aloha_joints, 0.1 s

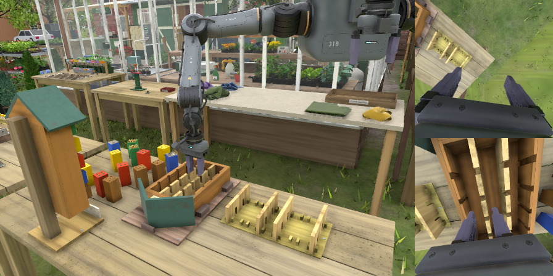R joints 62 91 -111 94 -42 -4 -58, 248 -598 126, 0 -1 -100, -50 -86 1, 36. L joints 144 4 -110 117 -50 41 -152, 318 -41 527, 0 0 -100, 0 100 0, 94. Torso joints 732. Base. Camera 1220 -489 657, -92 -5 -38, -4 100 -5
[2.511, 0.075, -1.913, 2.042, -0.864, 0.713, -2.646, 1.00, 1.091, 1.584, -1.929, 1.648, -0.729, -0.063, -1.004, 0.39, 0.732, 0.000, 0.000, 0.000]

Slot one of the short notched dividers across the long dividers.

[2.511, 0.075, -1.913, 2.042, -0.864, 0.713, -2.646, 1.00, 1.107, 1.550, -1.888, 1.715, -0.794, -0.121, -0.923, 0.39, 0.732, 0.000, 0.000, 0.000]
